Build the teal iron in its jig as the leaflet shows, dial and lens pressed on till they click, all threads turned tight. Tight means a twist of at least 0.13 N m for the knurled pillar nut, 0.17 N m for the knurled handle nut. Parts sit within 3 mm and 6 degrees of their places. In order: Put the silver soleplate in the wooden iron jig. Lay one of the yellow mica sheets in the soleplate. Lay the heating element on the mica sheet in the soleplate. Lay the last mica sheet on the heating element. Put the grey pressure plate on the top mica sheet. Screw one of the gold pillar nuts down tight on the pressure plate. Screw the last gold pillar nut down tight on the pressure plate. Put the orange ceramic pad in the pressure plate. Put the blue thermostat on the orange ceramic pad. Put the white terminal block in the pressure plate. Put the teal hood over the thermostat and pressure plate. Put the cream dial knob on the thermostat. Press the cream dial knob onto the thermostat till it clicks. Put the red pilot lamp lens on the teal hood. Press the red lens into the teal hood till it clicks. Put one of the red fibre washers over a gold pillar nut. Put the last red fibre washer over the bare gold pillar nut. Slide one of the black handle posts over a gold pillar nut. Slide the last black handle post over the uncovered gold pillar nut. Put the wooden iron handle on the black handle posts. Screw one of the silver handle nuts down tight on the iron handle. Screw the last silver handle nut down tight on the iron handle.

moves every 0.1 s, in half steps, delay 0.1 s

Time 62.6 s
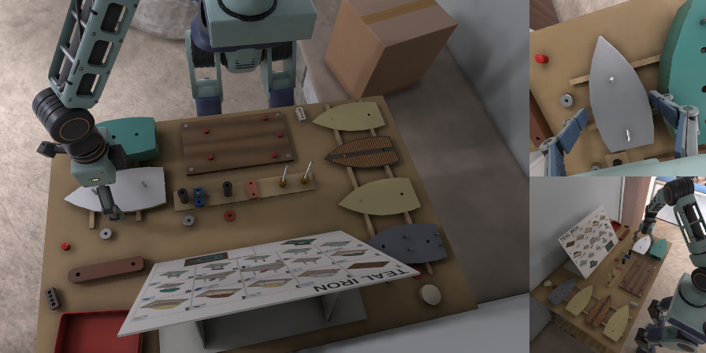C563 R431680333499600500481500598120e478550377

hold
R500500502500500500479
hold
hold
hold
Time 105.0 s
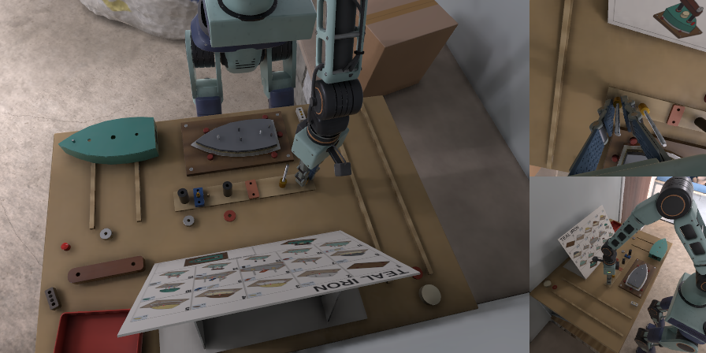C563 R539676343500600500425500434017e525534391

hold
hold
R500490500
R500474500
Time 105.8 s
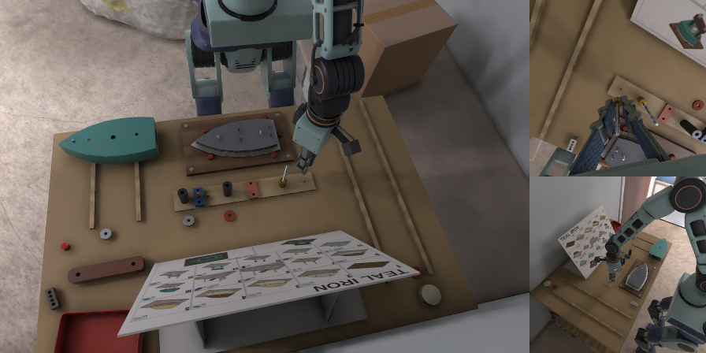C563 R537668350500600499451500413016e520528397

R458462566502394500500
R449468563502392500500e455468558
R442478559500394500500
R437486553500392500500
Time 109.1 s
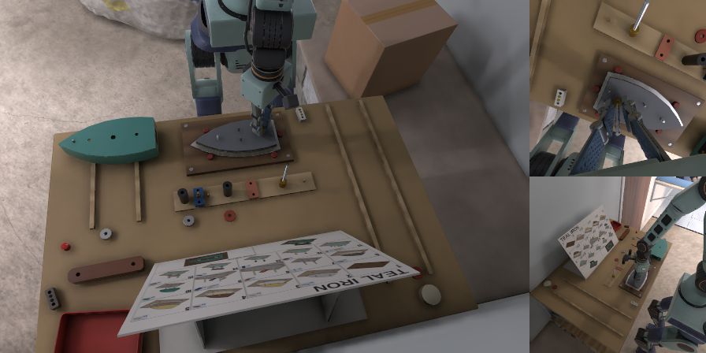C563 R512669374500600500429500429016e511519411

R498504498502618500500e536506499
R498504498500618500500
R496504499500618502500
R496504499500618500500
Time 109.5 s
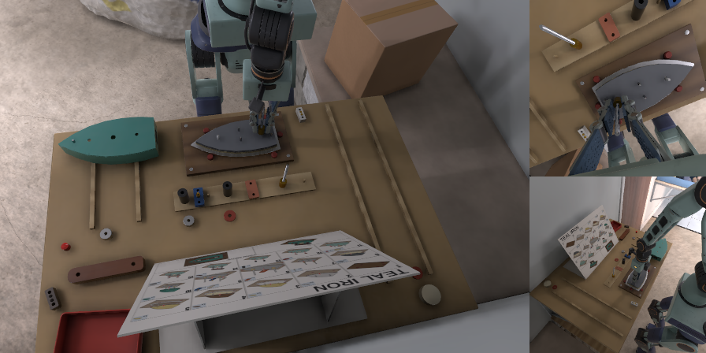C563 R512669374501600500400501510016e518520412

R496504499500616500500
R496504499500614502500
R496504499500616502500
R496504501500618502500
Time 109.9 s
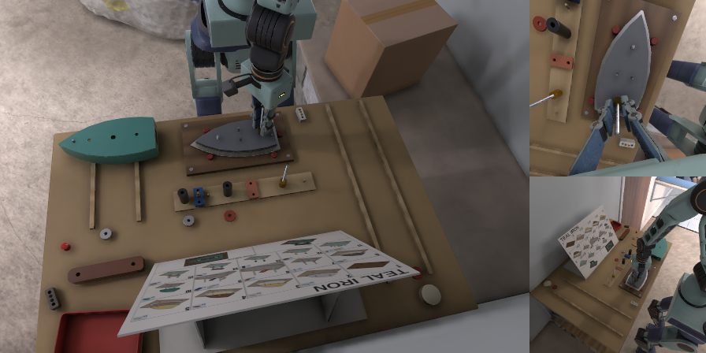C563 R512669374501600500444500583016e524521412

R496504501500614502500
R496504501500616502500
R494504501500616502500e553520502
R494504501500616502500
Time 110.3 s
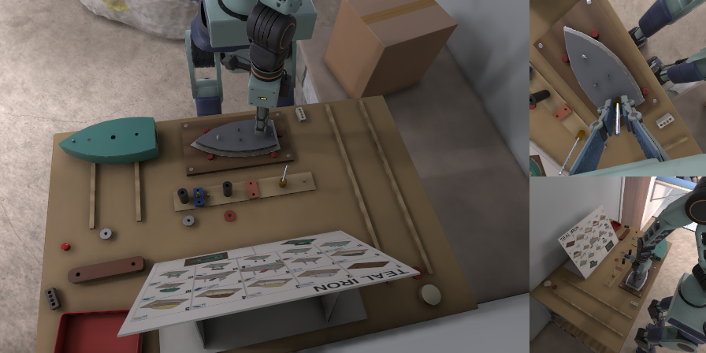C563 R512669374501600500527500596016e532523414

R496504501500608502500
R498504500500568502500
hold
hold
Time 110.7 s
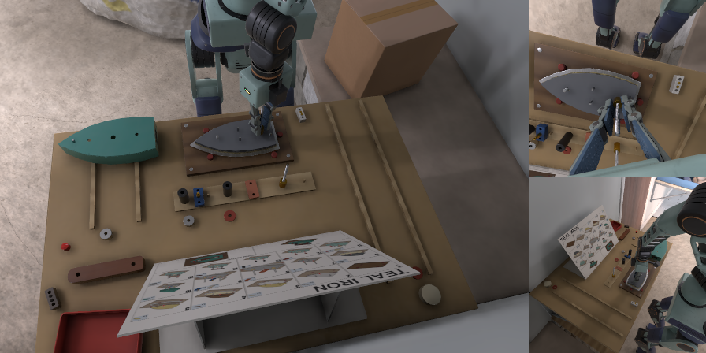C563 R512669374500600500578500562016e541527415

hold
R498504500500500500510
hold
hold
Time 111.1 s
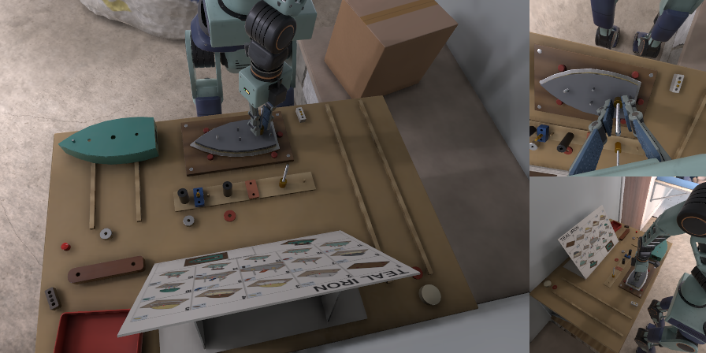C563 R512669374501600500578500562024e541527414

hold
R500498500500476502500
R502494500500432502500
R504492499500402500500
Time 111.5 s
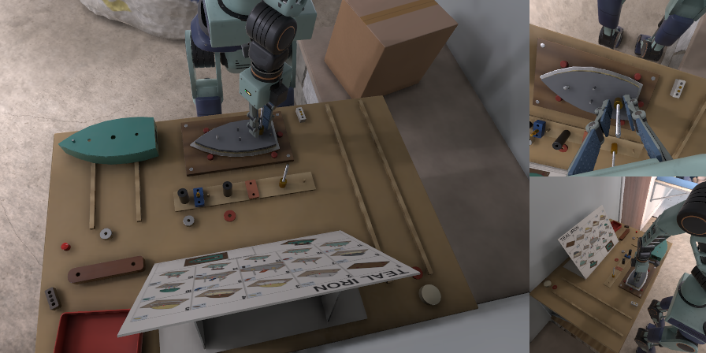C563 R512669374499600500569501573027e541527414

R502496500500392500500
R500500500502392500500
R500500500502392500500
R500500500500390500500
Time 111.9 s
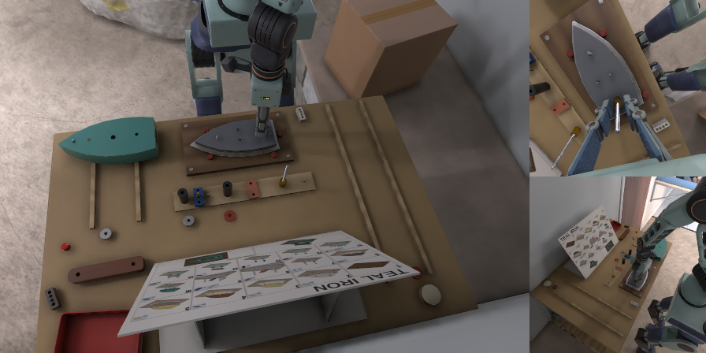C563 R512668374500600500494500600027e532523414

R498500500500392500500
R500500500500392500500e471494496
R500500500500392500500
R500500500500392500500
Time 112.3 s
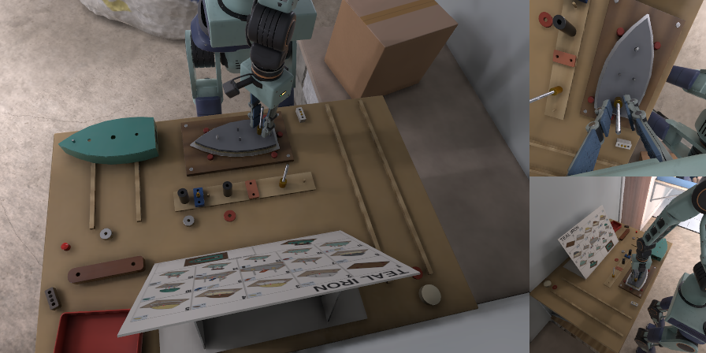C563 R512668374500600500422500563027e524521413

R500500500502392500500
R500500500502392500500
R500500500500394500500
R500500500500392500500
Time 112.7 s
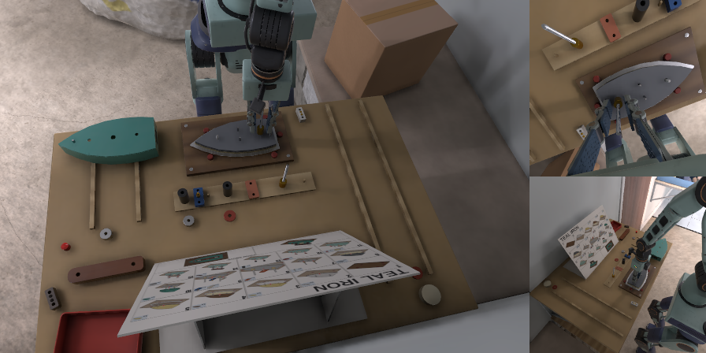C563 R512668373500600500401500485027e517520412

R500500500500392500500
R500500500500392500500
R500500500500394500500e481500498
R500500500500394500500
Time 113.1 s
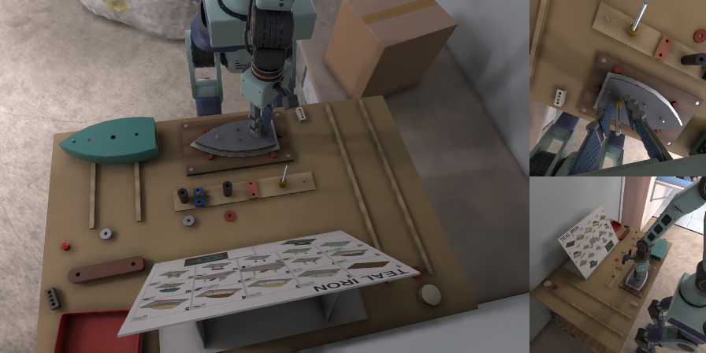C563 R512668374500600500444500417027e511519411

R500500500500392500500
R498500500500394500500
R500500500500390500500
R500500500500390500500
